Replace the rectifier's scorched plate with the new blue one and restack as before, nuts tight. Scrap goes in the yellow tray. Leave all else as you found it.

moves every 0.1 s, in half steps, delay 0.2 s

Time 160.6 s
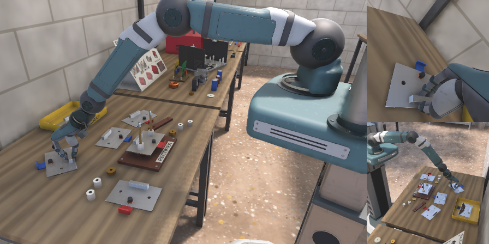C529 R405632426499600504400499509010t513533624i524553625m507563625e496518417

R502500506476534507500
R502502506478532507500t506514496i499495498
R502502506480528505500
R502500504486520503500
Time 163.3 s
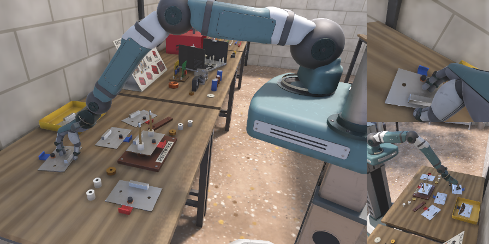C529 R405632427490597480410499543044t515519624i524574625m507582626e497517419

R502502498510490504500m499497500
R502502498508490504500m499497500
R502500498508492504500
hold
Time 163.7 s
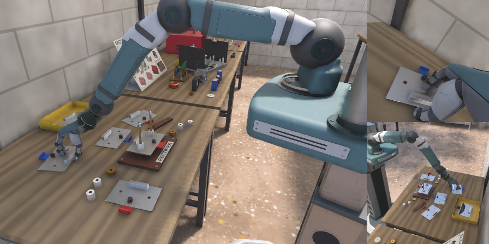C529 R405632427488598485407494537042t515519624i524574625m506579626e497516419

hold
Rt500504500i500495500m501494499
hold
Ri500495500m500495500
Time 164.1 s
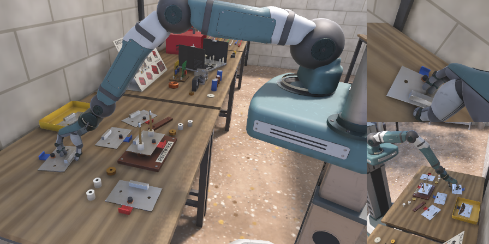C529 R406632427486598487406492534041t515519624i524574625m506577626e497516419

Rt500503500i500495500m500496500
Rt500503500i500495500m500496500
Rt500503500i500495500m500495500
Rt500503500i500495500m500496500
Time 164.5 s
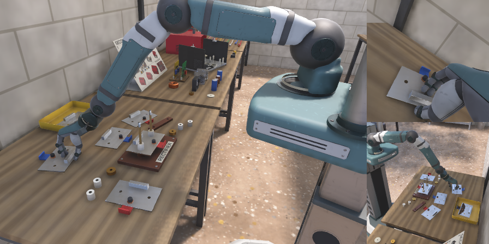C529 R405632427486598487406492534030t515524624i524567625m506570625e497516419

Rt500504500i500495500m500495500
Rt500504500i500495500m500495500
Rt500504500i500495500m500495500
Rt500504500i500495500m500498500
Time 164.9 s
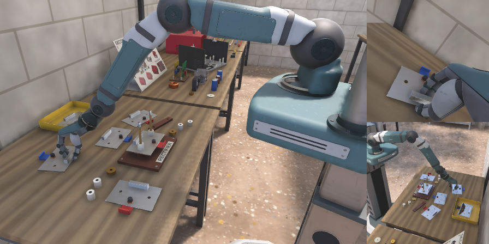C529 R405632427486598487406492534020t515528624i524561625m506564625e497516419

Rt500504500i500495500m500501500
Rt500504500i500494500
Rt500504500i500499500
Rt500504499i499497498m500497499
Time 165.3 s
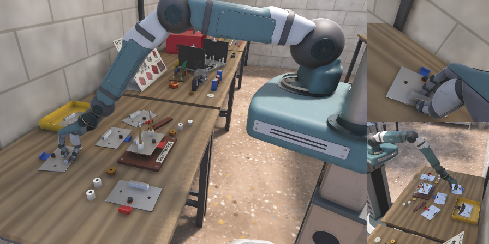C529 R405632427486598487406492534012t516532624i524556626m506563625e497516419

Rt501512496i498493497m500493498
Rt502519492i497489495m499489496
Rt502520492i497488495
R500498500t503520492i497487495m499491496
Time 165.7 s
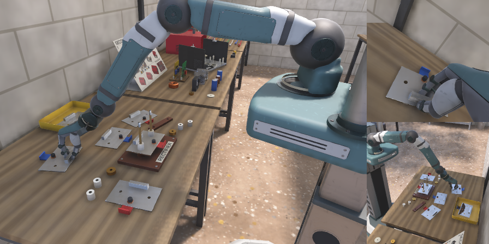C529 R406632427487598487406492534009t515534624i524555626m507561625e497516419

R500484500t503520493
R500468500502498500500
R506448500504496498500
R514436503506492492500
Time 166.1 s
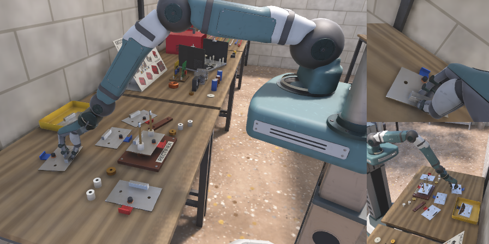C529 R405630427487598487406492534007t515535624i525554626m506560625e497515419

R524432507513482485500
R534438510519474479500
R542444510523468475500
R544446510523464475500
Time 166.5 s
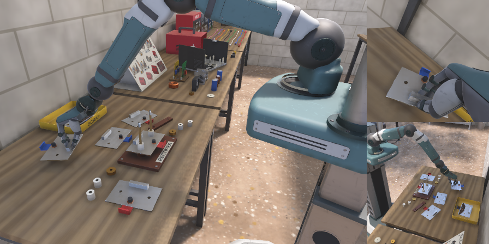C529 R409618428495600494403496525007t515535624i525554626m506560625e500504418

R544448510521462473500
R544448510519462473500
R543448512517462473500
R543446512515460475500
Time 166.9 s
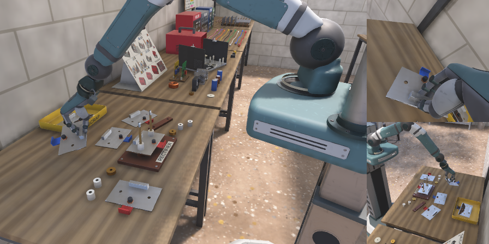C529 R419608431512599510401512501007t515535624i525554626m506560625e505493418

R543448512515460475500
R541448512513458475500
R541450512511458475500
R541450512509458474500
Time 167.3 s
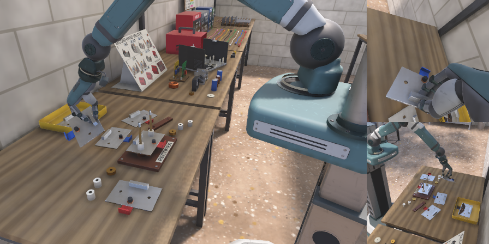C529 R428597434524593526408530476007t515535624i525554626m506560625e509485418

R544450510507458474500
R542450510505456474500
R541450512503456476500t504520492i495487494
R541452512503456476500
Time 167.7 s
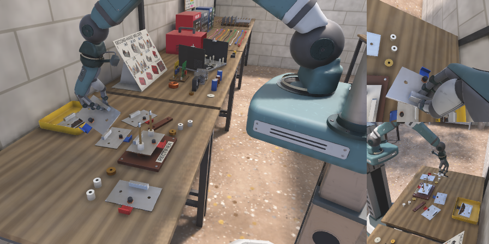C529 R437586437530587540426547453007t515535624i525554626m506560625e513479418

R541454512501456476500
R540456510499456476500
R536462510497454476500
R532470510493452474500
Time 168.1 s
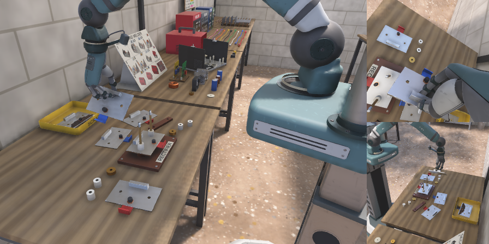C529 R445577439529581551452558434007t515535623i523555626m506559624e517475418

R528478509491448474500
R522486509489446473500
R518494507485446475500t503519493i498485494
R514500505483446475500
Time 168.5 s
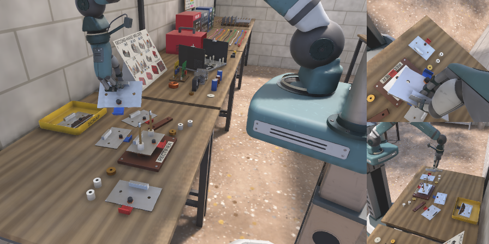C529 R451571441523579557489560421007t516535623i523556626m506559624e518474419

R512502505481448475500
R512504505477448475500
R514504505475448477500
R514504505473450479500
